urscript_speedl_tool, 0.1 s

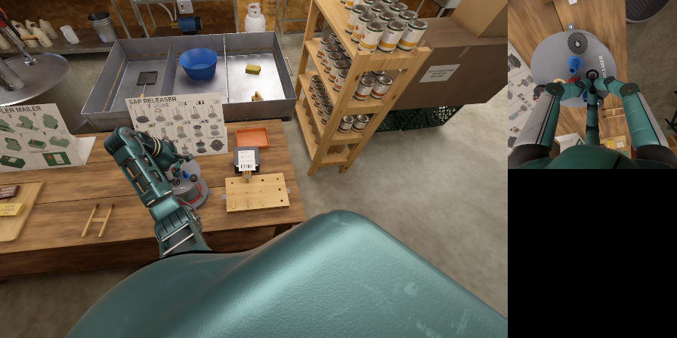R -290 647 388, -1 100 -5, -63 -4 -77, 6, tips 0 -10 151, 10 6 151, -11 6 151. Base. Head -46 57. Camera 880, 0 84 54, 100 0 0

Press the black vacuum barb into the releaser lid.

speedl(in_tool([0.006, -0.002, 0.005, 0.00, 0.00, 0.00]), a=5)
rq_move(202)
set_thumb([0.000, 0.000, 0.000])
set_index([0.000, 0.000, 0.000])
set_middle([0.000, 0.000, 0.000])
set_base([0.000, 0.000, 0.00])
set_head([0.00, 0.00])
